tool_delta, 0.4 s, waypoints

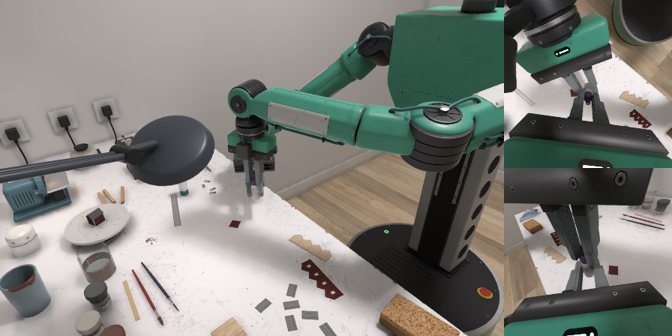R -24 478 692, -1 44 -90, -100 -1 1, 20. L -23 438 692, 0 100 0, 86 0 -51, 16. Camera 560, -3 51 86, 100 7 0

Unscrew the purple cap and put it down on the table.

R500501500488500506489 L500501500500499404491
